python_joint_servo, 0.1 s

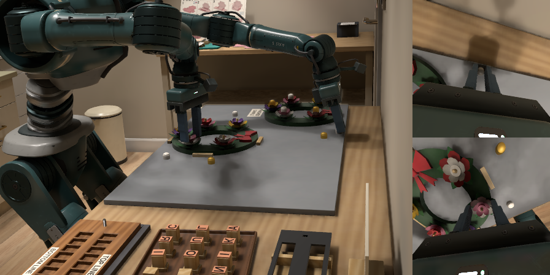R joints 91 16 -107 117 -97 75 -59, 314 -11 56, 0 0 -100, -33 -94 0, 44. L joints 76 11 -82 40 -110 71 -150, 670 146 31, 24 0 -97, 0 -100 0, 17. Torso joints 370. Base. Camera 702 -1291 453, -25 92 -29, 97 24 -7
right.servo_j([1.593, 0.286, -1.869, 2.048, -1.690, 1.301, -1.028])
right.gripper.move(0.044)
left.servo_j([1.328, 0.198, -1.428, 0.698, -1.919, 1.236, -2.613])
left.gripper.move(0.017)
torso.move(0.370)
base.move(0.000, 0.000, 0.000)

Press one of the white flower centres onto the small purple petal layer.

right.servo_j([1.597, 0.287, -1.864, 2.050, -1.684, 1.304, -1.024])
left.gripper.move(0.016)
